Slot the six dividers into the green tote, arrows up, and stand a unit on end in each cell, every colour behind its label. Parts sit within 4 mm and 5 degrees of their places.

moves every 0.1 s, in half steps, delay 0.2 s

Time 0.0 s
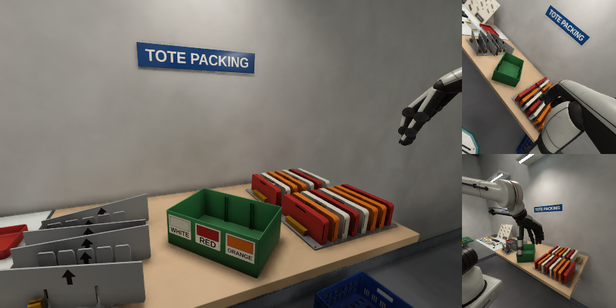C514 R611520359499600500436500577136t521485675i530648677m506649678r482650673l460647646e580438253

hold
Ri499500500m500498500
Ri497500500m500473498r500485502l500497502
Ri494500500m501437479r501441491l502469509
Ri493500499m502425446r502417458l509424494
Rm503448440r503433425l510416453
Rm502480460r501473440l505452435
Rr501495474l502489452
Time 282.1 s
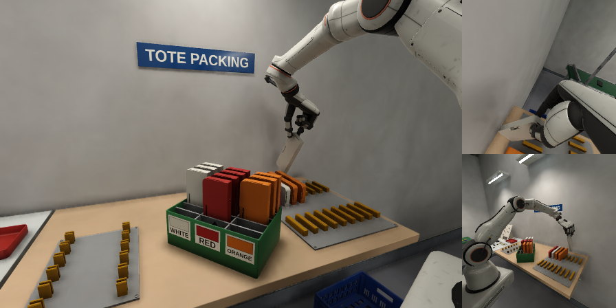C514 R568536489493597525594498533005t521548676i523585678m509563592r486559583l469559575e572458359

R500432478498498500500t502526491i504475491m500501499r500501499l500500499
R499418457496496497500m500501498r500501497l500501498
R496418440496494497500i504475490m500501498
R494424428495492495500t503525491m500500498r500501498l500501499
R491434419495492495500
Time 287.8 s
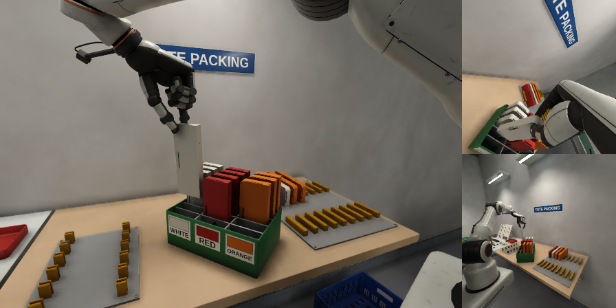C514 R467519395531595493552489585004t521549676i523584678m510564589r486561580l469559572e528461325

R504526499
R504520499
R504512501
R502504500
hold
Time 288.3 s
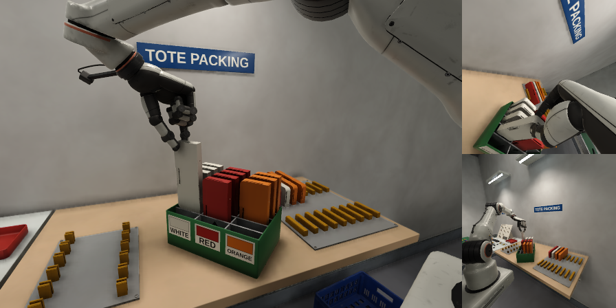C514 R467529395531595493552489585004t521549676i523584678m510564589r486561580l469559572e528461325

hold
hold
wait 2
R504518501
R504538501
R502552500
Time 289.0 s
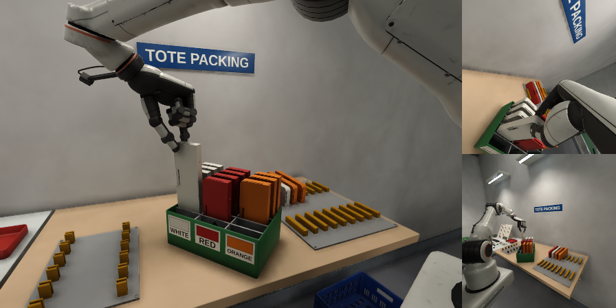C514 R466529395531595493552489585004t521549676i523584678m510564589r486561580l469559572e528461325

R502552498
R504548499
R504538501502500500500
R502532500
R502528498t505526491i504476491
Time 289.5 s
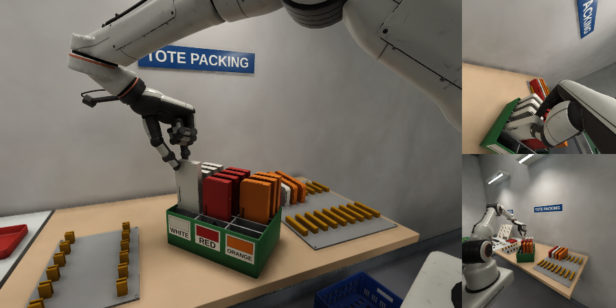C514 R467542395531595493552489585004t521549676i523584678m510564589r486561580l469559572e526464326

R502520498
R502512500
R504506501
R504504501
hold
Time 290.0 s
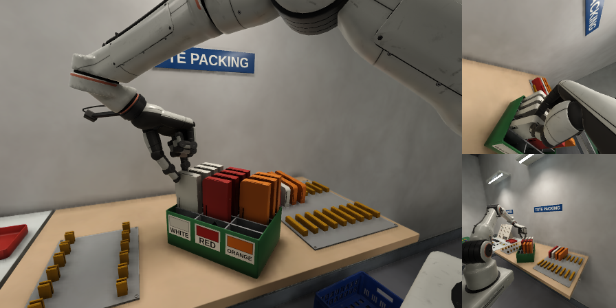C514 R466549395531595494552488585004t522549676i524584678m510564589r486561580l469559572e525465326

hold
hold
R504496499498498502500
R505492497
hold
R504496499
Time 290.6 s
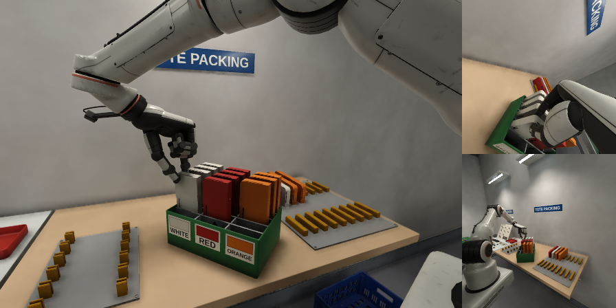C514 R466550395531595494552489585004t522549676i524584678m510564589r486561580l469559572e525465326

R504500499
R504502499
hold
R502500500498500500500
hold
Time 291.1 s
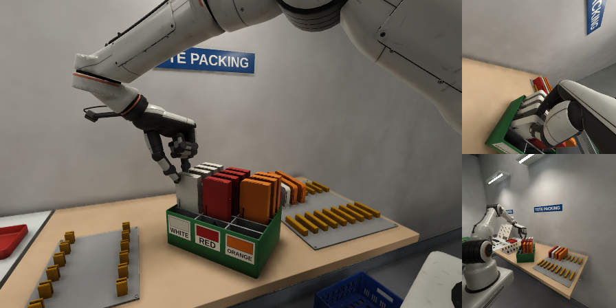C514 R467550394531595494551489585004t522549676i524584678m510564589r486561580l469559572e525464326

hold
R504498499
Rt502520494i501482494
Rt501507498i500494498
R502498498t500499500i501500500
Ri501500500
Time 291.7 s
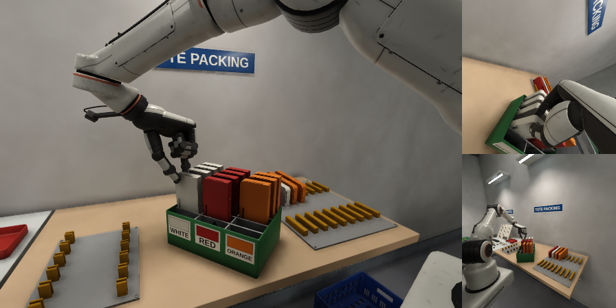C514 R467550394531595493551490585004t522549676i523585678m510564589r486561580l469559572e525465326

hold
R502498498t501500500i500500499
R503498496t500497500i500502500
Rt500497500i500502500
Ri500502500
hold
